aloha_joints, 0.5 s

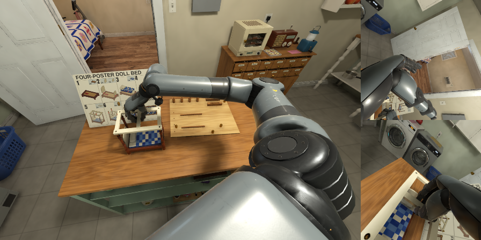R joints 47 62 -49 114 83 -56 -13, 552 -102 196, 2 1 -100, 38 92 1, 11, tips 17 33 123, 25 61 124, 6 60 124, -14 42 56. L joints -35 98 84 137 -103 52 -14, 431 153 630, 67 -73 13, -71 -59 38, 96, tips 17 13 122, 29 -106 123, 6 -107 125, -18 -107 121. Torso joints 749. Base. Head -33 50. Camera 115 -42 660, 54 -35 -76, -54 -84 0
[-0.609, 1.713, 1.462, 2.394, -1.797, 0.910, -0.244, 1.00, 0.017, 0.013, 0.122, 0.029, -0.106, 0.123, 0.006, -0.107, 0.125, -0.018, -0.107, 0.121, 0.823, 1.083, -0.858, 1.990, 1.447, -0.982, -0.235, 0.11, 0.017, 0.033, 0.123, 0.025, 0.061, 0.124, 0.006, 0.060, 0.124, -0.014, 0.042, 0.056, 0.749, 0.000, 0.000, 0.000, -0.572, 0.868]

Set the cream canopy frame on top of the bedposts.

[-0.609, 1.713, 1.462, 2.394, -1.797, 0.910, -0.244, 1.00, 0.017, 0.013, 0.122, 0.029, -0.106, 0.123, 0.006, -0.107, 0.125, -0.018, -0.107, 0.121, 0.805, 1.073, -0.872, 1.983, 1.426, -0.963, -0.241, 0.00, 0.019, 0.051, 0.118, 0.024, 0.052, 0.122, 0.006, 0.050, 0.120, -0.013, 0.042, 0.056, 0.749, 0.000, 0.000, 0.000, -0.569, 0.868]
